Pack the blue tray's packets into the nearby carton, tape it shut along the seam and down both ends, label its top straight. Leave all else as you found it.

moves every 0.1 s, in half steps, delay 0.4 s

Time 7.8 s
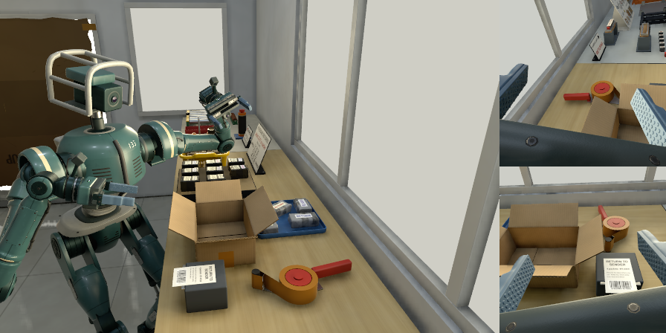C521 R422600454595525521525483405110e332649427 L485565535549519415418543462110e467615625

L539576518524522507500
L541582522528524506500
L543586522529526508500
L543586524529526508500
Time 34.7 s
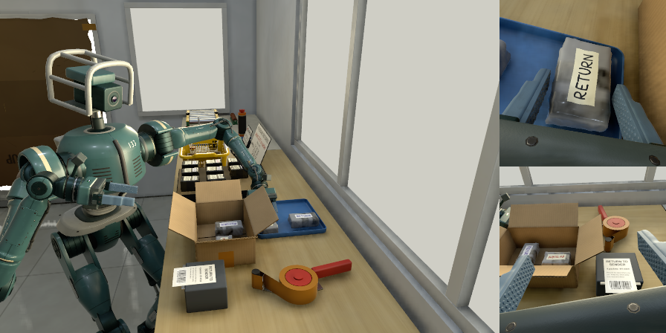C521 R422600454595525521525483405110e331649427 L513663529517554418402500480067e465602630

L500500500500500500497
hold
L500500500500500500497
hold
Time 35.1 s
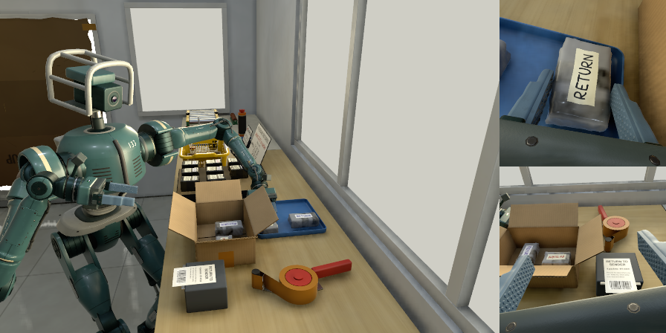C521 R422600454595525521525483405110e331649427 L513663529517554418402500480061e465602630

L502498502500500500497
L517490511
L535478522500500500497
L546472530
L548464529
L541448518
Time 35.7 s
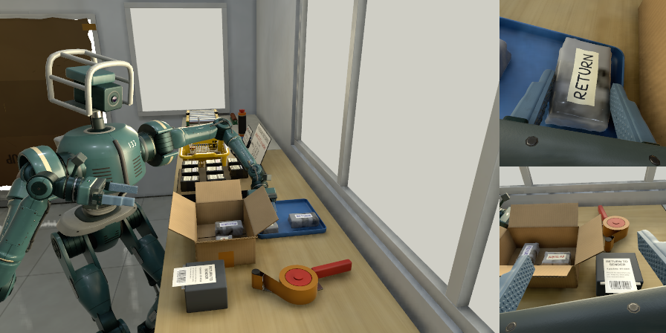C521 R422600454595525521525483405110e331649427 L515662530517554418402500480058e464602630

L530428504
L518410491
L507396480
L496392470500502500500
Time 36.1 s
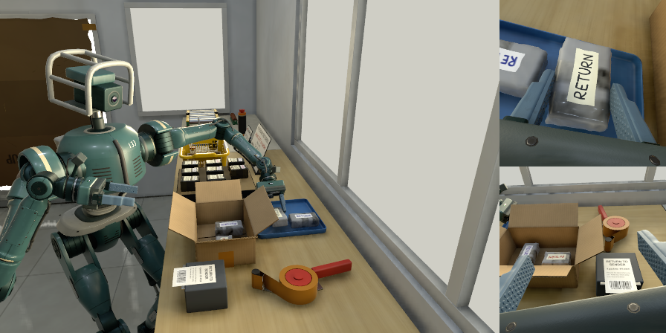C521 R422600454595525521525483405110e331649427 L524653536517554418402500480058e464601631

L488398465
L467414454
L447432441498502498500
L430458434
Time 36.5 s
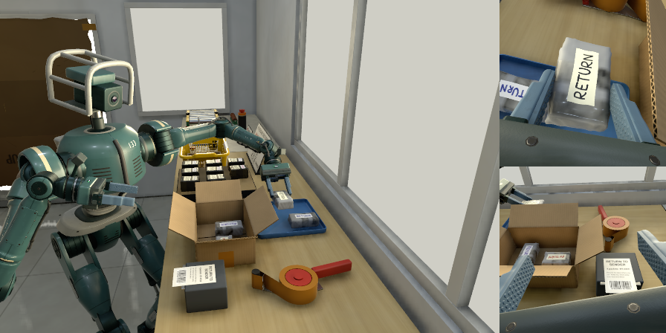C521 R422600454595525521525483405110e331649427 L526632532516554418402500481058e464600630

L418482430498502500500
L414506435
L414524437500502500500
L417544442500504500500
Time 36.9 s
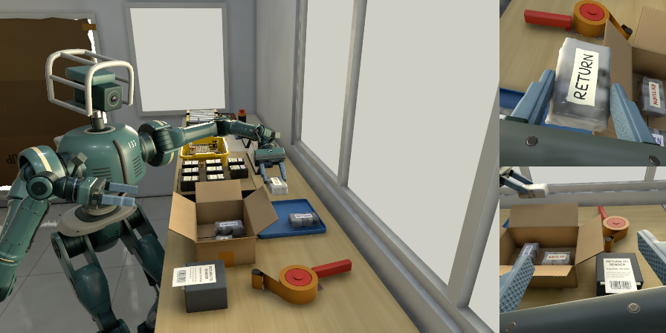C521 R422600454595525521525483405110e331649427 L515618520515554417402501482058e466597628

L421558448e519490475
L425566454e522492469
L427570456498502500500e526496463
L434574462e528504458
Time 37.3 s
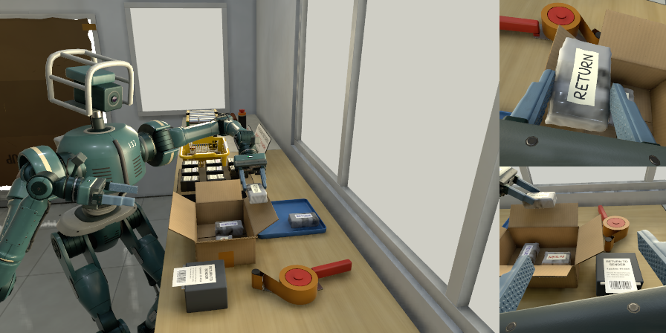C521 R422600454595525521525483405110e331649427 L497623506514555417401501484058e469596624

L442572465500504502500
L459562476
L477552487
L490546497
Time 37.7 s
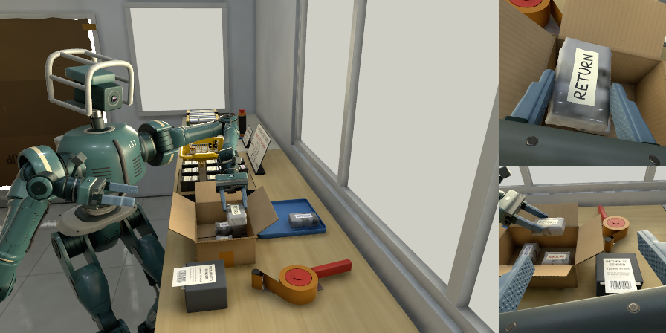C521 R422600454595525521525483405110e331649427 L482638497513554417401500485058e475595616

L498540498498500498500
L500524500
L500508502500500500500
hold
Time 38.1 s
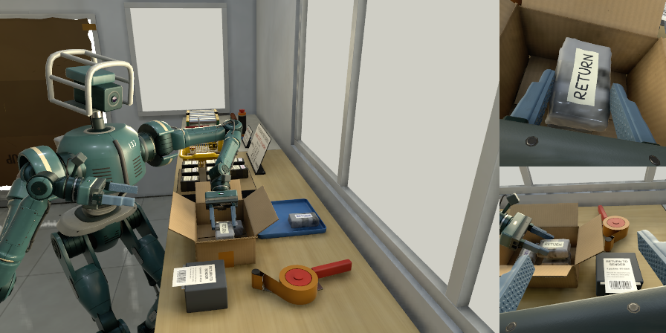C521 R422600454595525521525483405110e331649427 L476650493512555417401500486058e478600610

hold
L502500500500500500513
hold
L500500500
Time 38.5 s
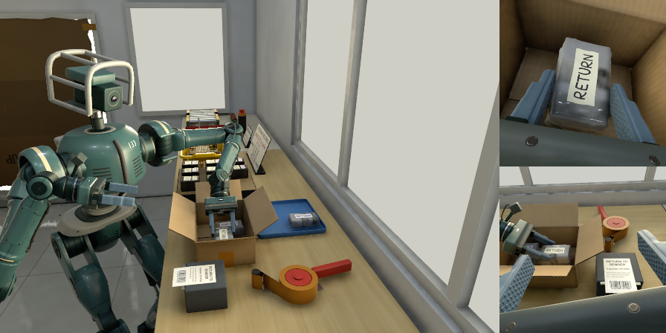C521 R422600454595525521525483405110e331649427 L475653493512554417401500486058e478602610

hold
L500496500
L500474500
L502446500
